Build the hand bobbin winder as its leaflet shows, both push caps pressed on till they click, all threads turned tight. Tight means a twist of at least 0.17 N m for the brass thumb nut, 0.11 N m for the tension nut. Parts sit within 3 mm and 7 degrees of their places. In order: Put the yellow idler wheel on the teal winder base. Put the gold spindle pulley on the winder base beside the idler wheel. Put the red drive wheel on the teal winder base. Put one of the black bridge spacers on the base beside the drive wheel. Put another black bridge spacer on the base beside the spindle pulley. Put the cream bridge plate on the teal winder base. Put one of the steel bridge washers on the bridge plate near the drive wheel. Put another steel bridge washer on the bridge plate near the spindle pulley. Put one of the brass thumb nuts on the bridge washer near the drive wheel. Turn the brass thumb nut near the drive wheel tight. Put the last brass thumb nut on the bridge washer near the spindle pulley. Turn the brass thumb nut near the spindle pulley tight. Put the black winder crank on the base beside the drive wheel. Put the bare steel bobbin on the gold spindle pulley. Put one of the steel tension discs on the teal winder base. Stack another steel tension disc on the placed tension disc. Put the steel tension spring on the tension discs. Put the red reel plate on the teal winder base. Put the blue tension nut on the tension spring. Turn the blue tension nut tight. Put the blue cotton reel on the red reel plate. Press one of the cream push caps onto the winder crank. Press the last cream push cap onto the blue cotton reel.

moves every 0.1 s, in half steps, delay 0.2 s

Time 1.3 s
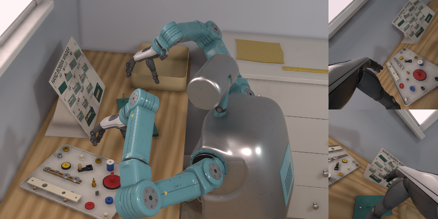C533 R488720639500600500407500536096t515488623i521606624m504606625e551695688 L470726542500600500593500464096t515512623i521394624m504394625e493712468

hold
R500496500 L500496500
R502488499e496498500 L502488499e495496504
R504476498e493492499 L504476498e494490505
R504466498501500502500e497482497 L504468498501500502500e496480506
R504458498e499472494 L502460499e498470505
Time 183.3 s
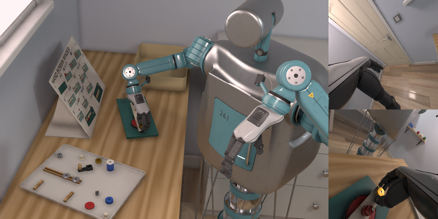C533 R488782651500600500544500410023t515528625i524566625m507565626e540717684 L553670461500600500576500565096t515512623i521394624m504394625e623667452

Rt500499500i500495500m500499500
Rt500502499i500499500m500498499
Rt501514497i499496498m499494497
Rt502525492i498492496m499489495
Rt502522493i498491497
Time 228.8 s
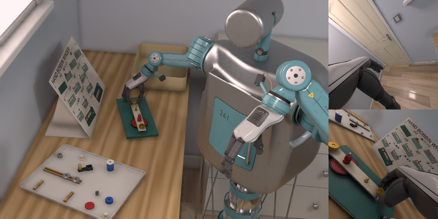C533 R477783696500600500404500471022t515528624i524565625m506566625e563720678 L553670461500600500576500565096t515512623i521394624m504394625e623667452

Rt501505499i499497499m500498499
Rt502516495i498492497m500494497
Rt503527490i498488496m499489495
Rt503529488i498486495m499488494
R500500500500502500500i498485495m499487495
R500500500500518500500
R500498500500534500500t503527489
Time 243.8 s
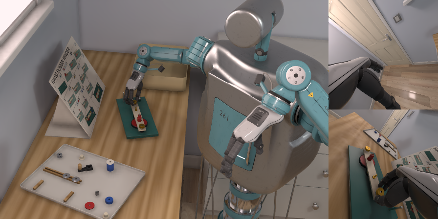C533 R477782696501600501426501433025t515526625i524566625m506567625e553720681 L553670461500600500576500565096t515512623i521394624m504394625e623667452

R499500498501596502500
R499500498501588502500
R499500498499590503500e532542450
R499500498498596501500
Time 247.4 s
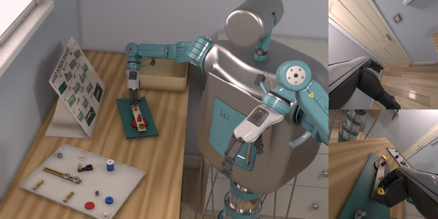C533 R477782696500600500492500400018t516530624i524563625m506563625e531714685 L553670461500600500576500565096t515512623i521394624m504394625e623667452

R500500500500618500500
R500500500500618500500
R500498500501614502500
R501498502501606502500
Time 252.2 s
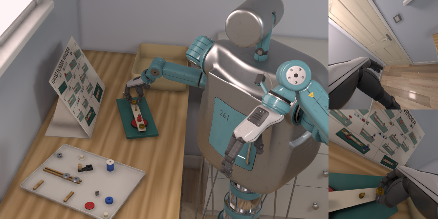C533 R477783696500600500426500567018t514530623i524563625m507563624e565739658 L553670461500600500576500565096t515512623i521394624m504394625e623667452

R497498499502622499500
R497498499502622499500
R497498499502622499500
R497498499502614499500e365504452
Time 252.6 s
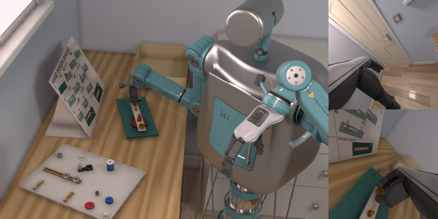C533 R477783696500600499503501600018t515530624i524563625m506562624e542751643 L553670461500600500576500565096t515512623i521394624m504394625e623667452

R497498499502572499500
R497498499502528499500
R498498501502506499500
R498498501
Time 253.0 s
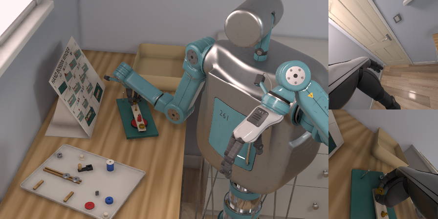C533 R477782695500600499553501585018t515530624i524563625m506562624e525752637 L553670461500600500576500565096t515512623i521394624m504394625e623667452

Rt503507499i499496499m500497499
R498498501500476500500t501503500i500498500m500498500
R498498501500432500500t500501500i500499500m500499500
R498498501501398502500t500499500i500501500m500501500
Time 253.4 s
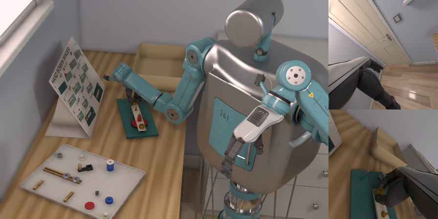C533 R477782695500600500552500585018t515530624i524563625m506562625e524752637 L553670461500600500576500565096t515512623i521394624m504394625e623667452

R500500500501386502500t500499499i500502499m500501499
R500500500500386500500t500498499m500502499
R500500500500386500500t500498500i500503500m500503500e613460563
R503500501499386503500t500497500m500503500
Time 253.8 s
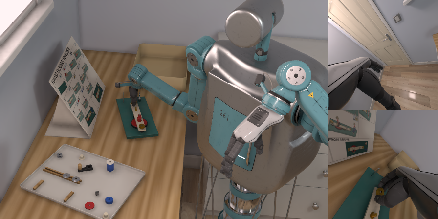C533 R477782695501600500473500596022t515528624i524565625m506564625e548751643 L553670461500600500576500565096t515512623i521394624m504394625e623667452

R503500501499386503500t500498500i500503500m500503500
R501498502498388501500t500499500i500502500
R501498502498394501500t500499500e533410596
R502500503498404501500t500499501m501501501
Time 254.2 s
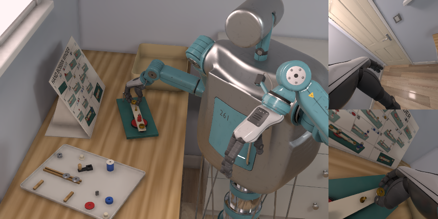C533 R477783695501600501416500554027t515526624i524568625m506568625e564741655 L553670461500600500576500565096t515512623i521394624m504394625e623667452

R500500504498414501500e485440563
R500500504498416501500t500504500i500496500m501496500
R499500503498412501500t500505500m500495500
R501500502500404500500t500505500i500496500m500495500
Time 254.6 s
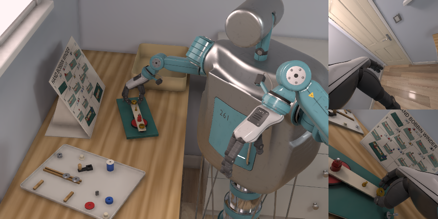C533 R477782695500600501401501489029t515525624i524569625m507569625e567725672 L553670461500600500576500565096t515512623i521394624m504394625e623667452

R498498501500394500500t500504500i500496500m500495500
R497498499498438501500t500504500i500496500m500501500
R499500498498524501500t500501500i499500500m500499500
R502500499500584500500t500507498i499499499m500498499
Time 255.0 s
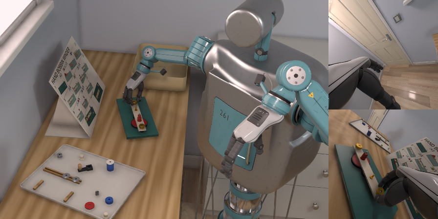C533 R477782696500600500431500428020t515529625i524564625m507564626e553719681 L553670461500600500576500565096t515512623i521394624m504394625e623667452

R502500499500598500500t501512497i499497499m499494498e576520464
R500500500500592500500t502513496i499495498m499493497
R499500498500586500500i500494499m499492497e547524462
R499498498501586502500t502512496
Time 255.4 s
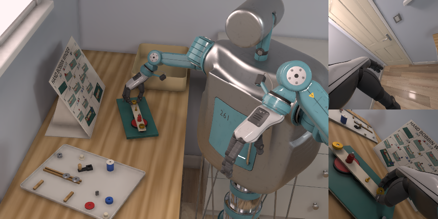C533 R477783696501600500402501482018t515531624i523564625m506564625e565722676 L553670461500600500576500565096t515512623i521394624m504394625e623667452

R499498498501592502500e511566434
R497500499500602500500
R497500499500610500500
R497498499500614500500
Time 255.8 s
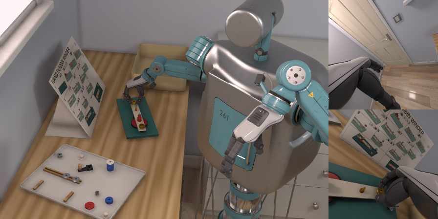C533 R477783696500600500411500546018t515531624i524563625m506563625e568734663 L553670461500600500576500565096t515512623i521394624m504394625e622667452

R498498501500616500500
R498500501500616500500
R498498501502616499500
R497498499501616497500t501507498i499498499m500497499
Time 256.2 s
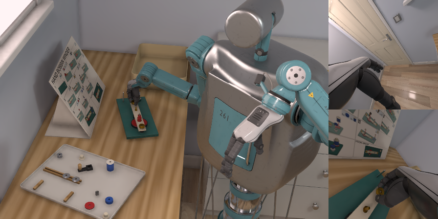C533 R477783696499600500464500593018t514530624i524563625m506562625e557747649 L553670461500600500576500565096t515512623i521394624m504394625e622667452

R497498502499616498500t500501500i500501500m500501500
R498498501499564498500t500499500
R499498498501472497500t501499500i500502500m500502500
R502500499501404497500t501498500i500503500m500502500
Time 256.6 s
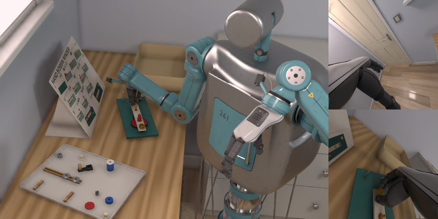C533 R477782696499600500542500591020t513529624i524563625m506564625e531752639 L553670461500600500576500565096t515512623i521394624m504394625e623667452

R502502499499380498500t501498500i500504500m500503500
R502502499500376500500t500497500i500504500m500503500
R502502499498376501500i500503500m500503500
R502500499498376501500
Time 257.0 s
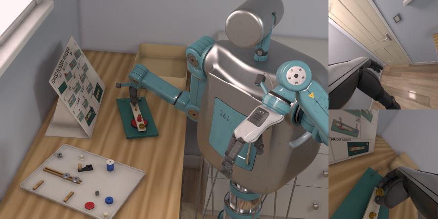C533 R477782696501600501479500598025t514526624i524566625m506566625e544752642 L553670461500600500576500565096t515512623i521394624m504394625e623667452

R500498500498376501500t501499500
R500498500498382501500i500501500m501501500
R501500502498394501500
R501500502497402502500e493422577
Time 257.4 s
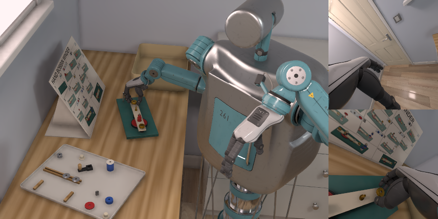C533 R477783695501600501407501536029t515525624i524569625m506569625e568734664 L553670461500600500576500565096t515512623i521394624m504394625e623667452

R499498503497408502500
R498498501498430501500
R498498501498466501500
R500498500498490501500
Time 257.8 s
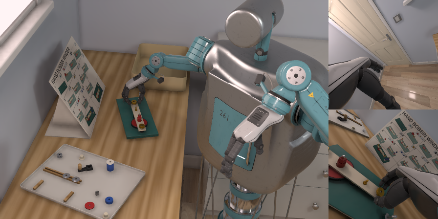C533 R477783696500600501403500474030t515524624i524569625m507569625e564721677 L553670461500600500576500565096t515512623i521394624m504394625e623667452

hold
hold
R500502500
R501502502t500502500i500498500m500497500
R501502502t500504500i500496500m500495500
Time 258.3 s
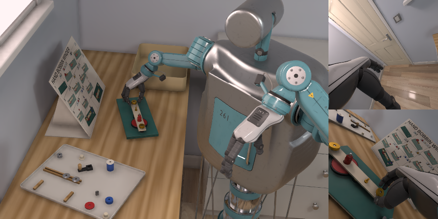C533 R477782696500600500405500470030t515524624i524569625m507569625e563721677 L553670461500600500576500565096t515512623i521394624m504394625e623667452

Rt500504500m500495500
Rt500504500i500496500m500495500
Rt500503500i500496500m500495500
Rt500501500i500496500m500499499
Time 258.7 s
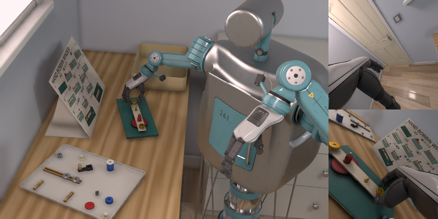C533 R477783696500600500405500470022t515528624i524565625m507564626e563721677 L553670461500600500576500565096t515512623i521394624m504394625e623667452

Rt500499500i500495500m500500499
Rt501510498i499496499m499494498
Rt502521494i498492497m499489496
Rt502521493i498492497m499489496
R500500500500504500500t501521493i498491497m500489496
R500500500500522500500i498490497
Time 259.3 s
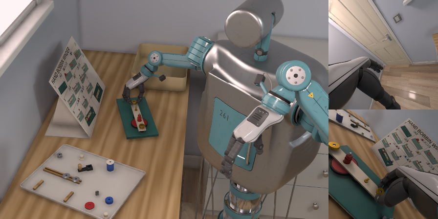C533 R477783696500600500405500470017t516530624i524563625m506562625e563721677 L553670461500600500576500565096t515512623i521394624m504394625e623667452

R500500500500540500500
R500500500500550500500
R500500500500552500500
R500500500500550500500e515530469
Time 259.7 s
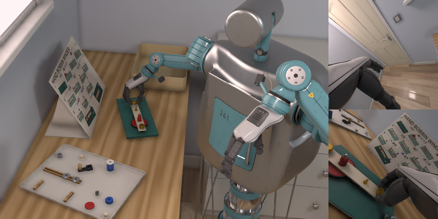C533 R477783696500600500401500484017t515530624i524562625m507562626e565722676 L553670461500600500576500565096t515512623i521394624m504394625e623667452

R500500500500550500500
R500500500500550500500
R500500500500552500500
R500500500500566500500t505520493m499488495
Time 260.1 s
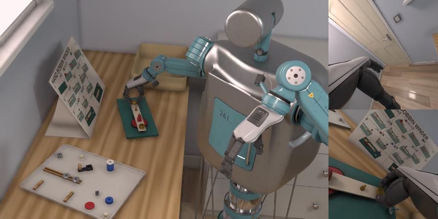C533 R477783696500600500403500525017t514531624i524562625m507563626e569729667 L553670461500600500576500565096t515512623i521394624m504394625e623667452

R500500500500580500500
R500500500500582500500t506521493m499487495
R500500500501578497500t507524491i498489496m499485494
R500500500501570497500t508527490i498488496m498484493
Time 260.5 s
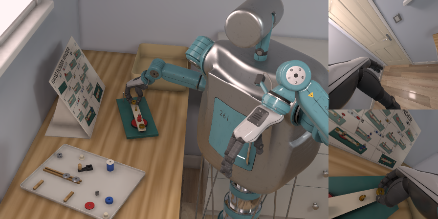C533 R477783695499600500427500568017t513531624i524562625m507563626e563742655 L553670461500600500576500565096t515512623i521394624m504394625e623667452

R500498500500560500500t508528489m498483492
R500498500500538500500t510528489
Ri497488495
hold
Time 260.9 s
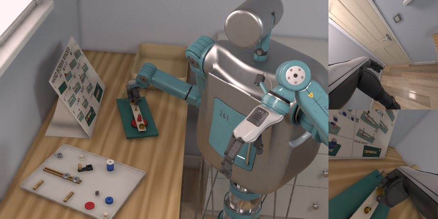C533 R477783695499600500466500594015t510532624i524561625m506563626e553749647 L553670461500600500576500565096t515512623i521394624m504394625e623667452

Rt513528489m499483492
hold
Rt507515496i499494498m500491497
Rt499500500i500499500m501500500
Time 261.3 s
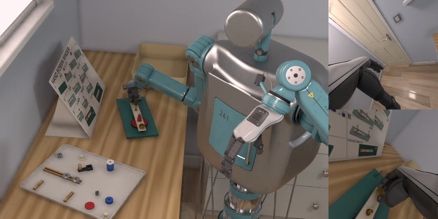C533 R477783695500600500468500595015t510531624i524561625m506562626e553749647 L553670461500600500576500565096t515512623i521394624m504394625e623667452

Rt500499500i500501500m500501500
Rt500499500i500502500m500501500
Rt501499500i500502500m499502500
Rt501498500i500503500m500502500
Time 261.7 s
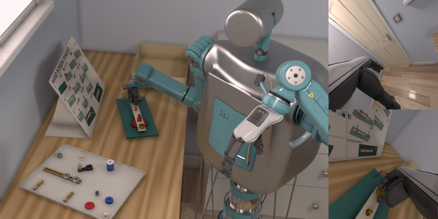C533 R477782696500600500468500595019t509529624i524562625m507564626e553749647 L553670461500600500576500565096t515512623i521394624m504394625e623667452

Rt503494500i500507500m500506499
Rt504494500i499507500m500505499
Rt504496500i499504500
Rt503499500
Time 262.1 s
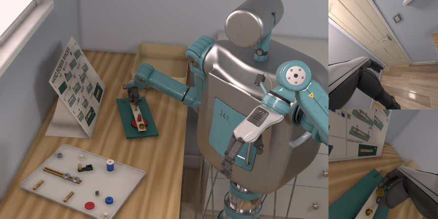C533 R477782696500600500468500595030t511525624i524569625m506569626e552749647 L553670461500600500576500565096t515512623i521394624m504394625e623667452

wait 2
Rt501503501i500499501m500497500
Rt501505501i500496501m500495500
R502500499t501505500i500496500m500495500
Rt501506500i500493500m500495500
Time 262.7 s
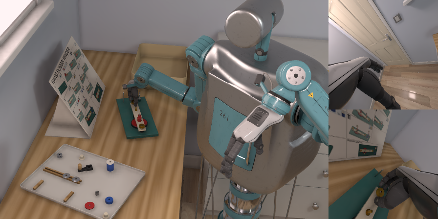C533 R477782695500600500468500595028t515525625i523569626m506568626e552749647 L553670461500600500576500565096t515512623i521394624m504394625e623667452

Rt500506500i500493500m500495500
Rm500494500
Rt500505498i500497498m500497498
Rt502517494i499492497m500492496
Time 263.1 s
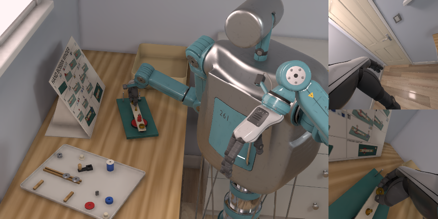C533 R477782696500600500468500595019t515529625i524563627m506564626e553749647 L553670461500600500576500565096t515512623i521394624m504394625e623667452

Rt503527489i498487495m499488494
Rt503528488i498486495m499487494
R500500500500504500500t503528489i497485495m499485494
R500500500500524500500
R498500501500544500500
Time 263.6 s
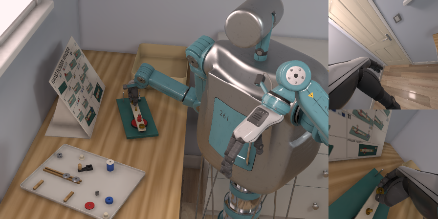C533 R477782695500600500468500595016t515532624i525563625m506563625e552749647 L553670461500600500576500565096t515512623i521394624m504394625e623667452

R500500500500554500500
R500500500500554500500
R501500502499550498500t508528489m500485493
R501500502499544498500
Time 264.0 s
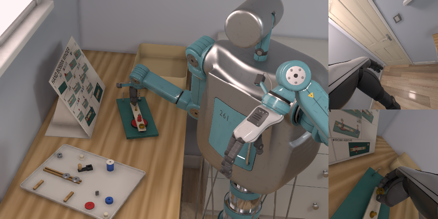C533 R477782695499600500499500600016t511532624i524562625m505563626e542752642 L553670461500600500576500565096t515512623i521394624m504394625e623667452

R503500501499538498500
R502500499500532500500t513528488
hold
R503500498500508500500t515528488m499484492
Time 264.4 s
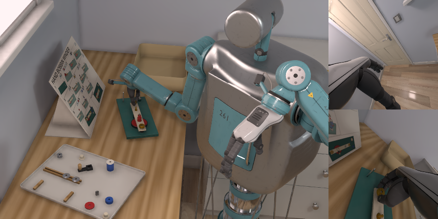C533 R476782696500600500528500596015t508532623i524561625m506564626e533752639 L553670461500600500576500565096t515512623i521394624m504394625e623667452

R503500501499502498500
hold
Rt516528488i497487495m499484493
Rt509515496i498493498m500492497
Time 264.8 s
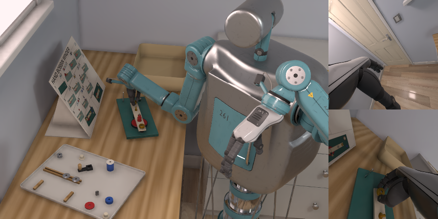C533 R477782696500600500533500594015t509532623i524561625m506564625e532752639 L553670461500600500576500565096t515512623i521394624m504394625e623667452

Rt499500500i500499500m501500500
Rt499499500i500501500m500501500
R502500499t500499500i500502500m500501500
Rt501499500i500502500m499502500
Rt501498500i499502500m500503500
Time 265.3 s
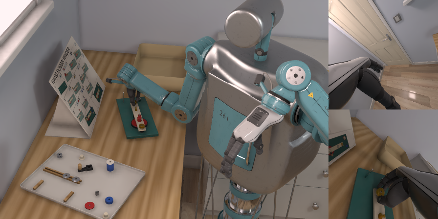C533 R477782696500600500533500594019t508530624i525563625m506565626e532752639 L553670461500600500576500565096t515512623i521394624m504394625e623667452

Rt503493500i499506500m500506500
Rt505494500i499507499m500504499
Rm500502500
Rt504499501i500502500
hold
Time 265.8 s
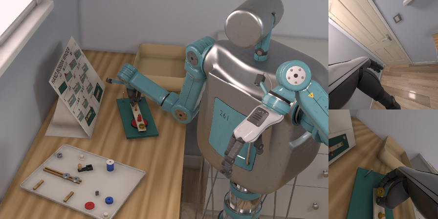C533 R477782695500600500533500594031t512524624i524569625m506570625e532752639 L553670461500600500576500565096t515512623i521394624m504394625e623667452

hold
Rt501500500i500499500
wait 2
Re512494516
Re521488538
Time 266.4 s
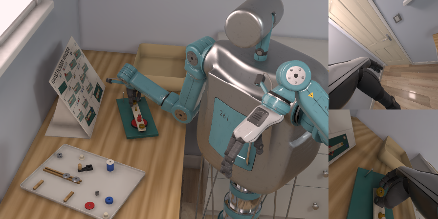C533 R477782695500600500533500594032t515524624i524570625m506570626e532752639 L553670461500600500576500565096t515512623i521394624m504394625e623667452

Re527484552
Re527480556
Re523476554
hold
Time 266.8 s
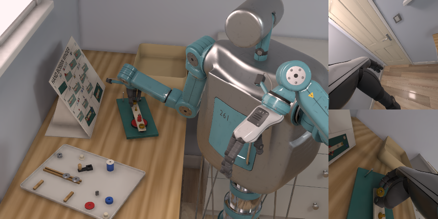C533 R477782695500600500533500594032t515524624i524570625m506570626e536749649 L553670461500600500576500565096t515512623i521394624m504394625e623667452

Re506492515
hold
hold
hold
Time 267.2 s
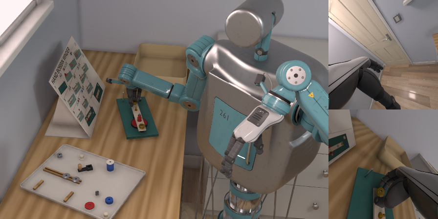C533 R477782695500600500533500594032t515524624i524570625m506570626e538747653 L553670461500600500576500565096t515512623i521394624m504394625e623667452

R498476497
R494454490501498502500m500499500
R487454480501488502500
R480468472500478500500t500501500
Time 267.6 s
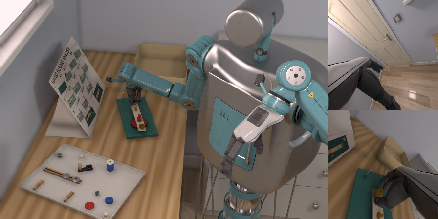C533 R476778695500600500533500594032t515524624i524570625m506570626e538746654 L553670461500600500576500565096t515512623i521394624m504394625e623667452

R475482464499468498500
R472490458500462500500
R469496453500462500500i500499500
R465500451500462500500i500501500m500499500e504496507
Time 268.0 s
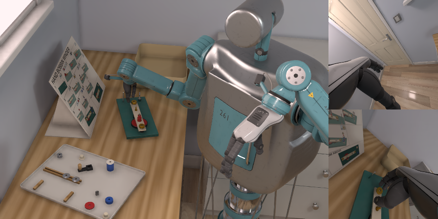C533 R472773688500600500516500599030t515524624i524570625m506569626e538746655 L553670461500600500576500565096t515512623i521394624m504394625e623667452

R464500452500460500500i500499500
R465500451500460500500i500501500
R467500450498462501500t500501500i500498500
R465500451498462501500
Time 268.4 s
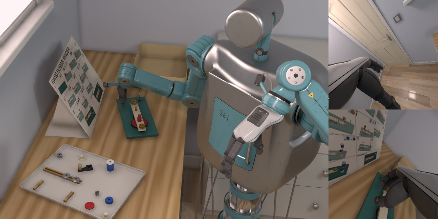C533 R464773677500600501483499599030t515524624i524570625m506569625e539745656 L553670461500600500576500565096t515512623i521394624m504394625e623667452

R465500451500462500500t500504499m500498499
R465500451500462500500t500501500i500499500m500499500
R465500451498462501500e489492513
R465500451498460501500
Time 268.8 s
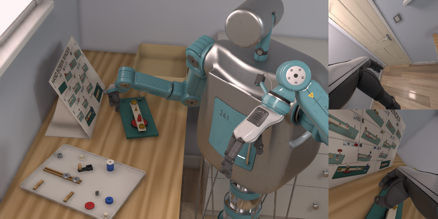C533 R457773666500600501457499590026t515527624i524568625m506567625e537745657 L553670461500600500576500565096t515512623i521394624m504394625e623667452

R467500450500460500500
R467498450500462500500
R469500449498462501500t500501500i500499500
R471500448498462501500i500501500
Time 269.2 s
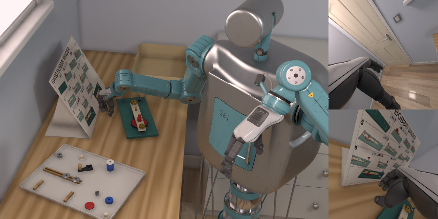C533 R450773656500600501433500574027t515526624i524568625m506568625e534743659 L553670461500600500576500565096t515512623i521394624m504394625e623667452

R471500440498468501500t500504499i500498500m500498499
R473500431500476500500t500501500m500498500
R476500412500480500500t500503500e460504481
R479502397500480500500t500500501
